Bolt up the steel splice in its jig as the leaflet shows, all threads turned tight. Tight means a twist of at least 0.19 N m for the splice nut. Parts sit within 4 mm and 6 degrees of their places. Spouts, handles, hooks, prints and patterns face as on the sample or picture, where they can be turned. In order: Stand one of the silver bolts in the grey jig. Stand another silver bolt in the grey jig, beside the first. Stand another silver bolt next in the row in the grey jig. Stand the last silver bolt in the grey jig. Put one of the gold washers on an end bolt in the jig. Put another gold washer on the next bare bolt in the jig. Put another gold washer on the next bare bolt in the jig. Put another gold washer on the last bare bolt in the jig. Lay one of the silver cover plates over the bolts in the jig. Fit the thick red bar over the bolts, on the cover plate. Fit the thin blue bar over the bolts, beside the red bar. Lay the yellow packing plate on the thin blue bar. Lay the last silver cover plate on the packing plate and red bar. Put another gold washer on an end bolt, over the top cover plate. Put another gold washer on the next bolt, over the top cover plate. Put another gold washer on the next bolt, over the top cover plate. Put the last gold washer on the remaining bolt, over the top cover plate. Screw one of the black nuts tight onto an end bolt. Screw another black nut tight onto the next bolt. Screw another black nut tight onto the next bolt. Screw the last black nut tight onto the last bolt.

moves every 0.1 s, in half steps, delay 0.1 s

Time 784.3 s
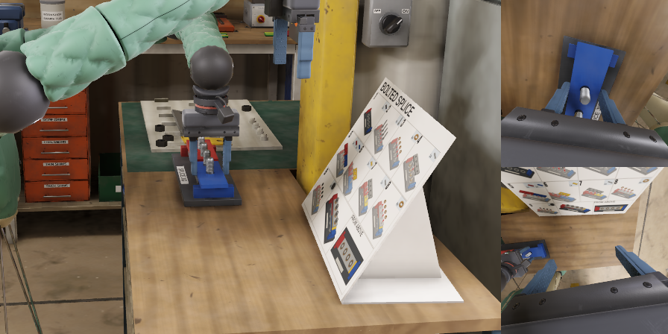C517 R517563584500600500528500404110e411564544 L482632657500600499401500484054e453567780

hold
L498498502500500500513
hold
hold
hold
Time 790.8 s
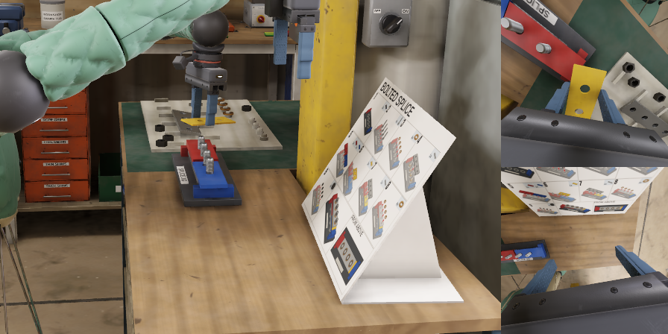C517 R517563584500600500528500404110e411564544 L475621719495600497441499581054e439578841

L507492428500462498500
L507492428502462498500
L507492430502462498500
L505488428502462498500
L505488428500462498500
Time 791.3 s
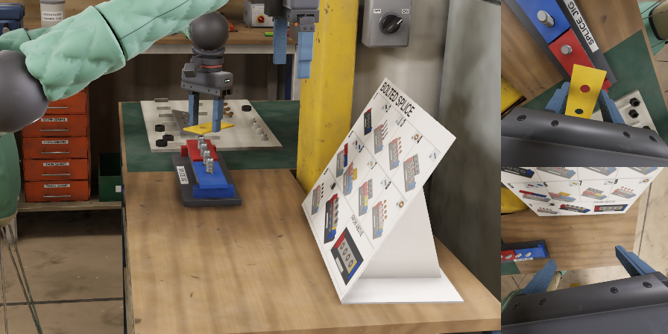C517 R517563584500600500528500404110e411564544 L477620700497600497417499556054e446571823

L505490428500464498500
L505492428502462498500
L505490430502462498500
L505490426502462498500e510478414
L507490428502464498500
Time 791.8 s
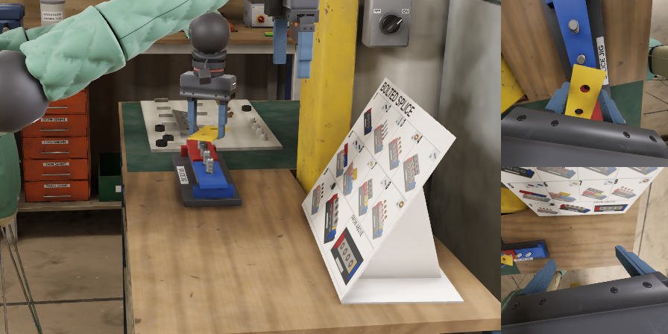C517 R517563584500600500528500404110e411564544 L479619680499600498403499524054e449566804

L505490428502464498500
L505492430502462498500
L505494436502464500500
L503504454500474500500
L500512474500486498500
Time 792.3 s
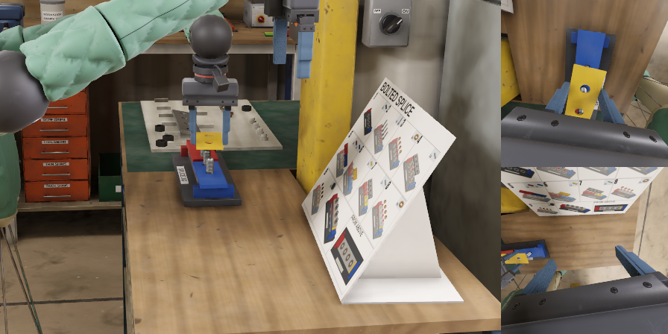C517 R517563584500600500528500404110e411564544 L482618661500600501400500490054e450560784

L498510488500494498500
hold
L498496502
hold
L498498502
L498508502
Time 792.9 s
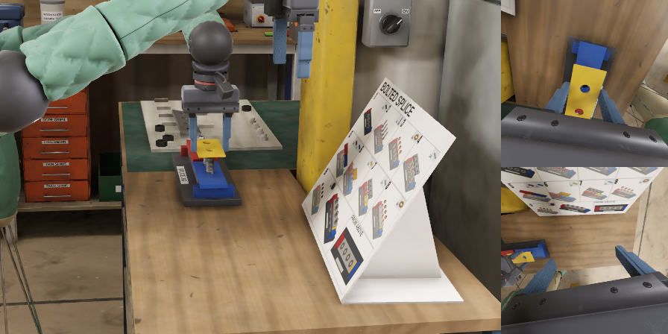C517 R517563585500600500528500404110e411563544 L482620657500600501401500484054e451561780

L498522502
L498532502
L498538502
L496534502
L496528502
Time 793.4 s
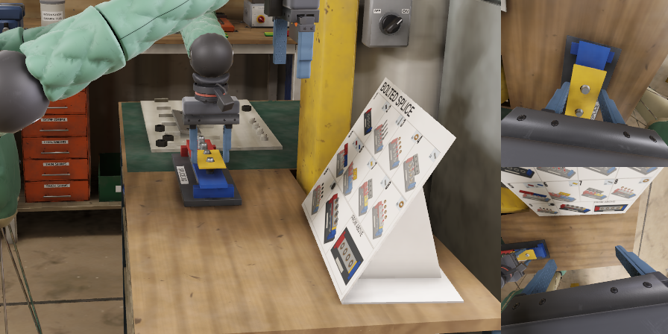C517 R517563584500600500528500404110e411563544 L482627657500600501401500484054e452564780

L496514502
hold
hold
L498498500500500500513
hold
